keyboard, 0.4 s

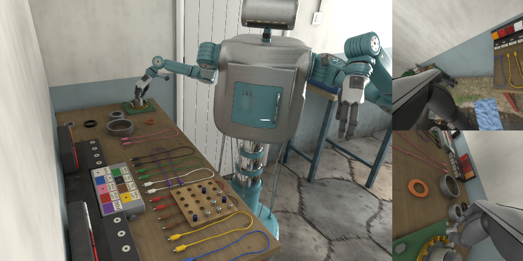R -302 634 1515, -30 94 17, -58 -3 -82, 3, tips 16 34 124, 16 59 125, 6 45 64. L 414 363 705, 0 100 0, 30 0 95, 96, tips 15 12 123, 21 -106 124, 4 -106 125. Base. Camera 1578, 1 49 87, 100 -3 0

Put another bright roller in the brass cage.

R> d24 f23 w61 e2 x3
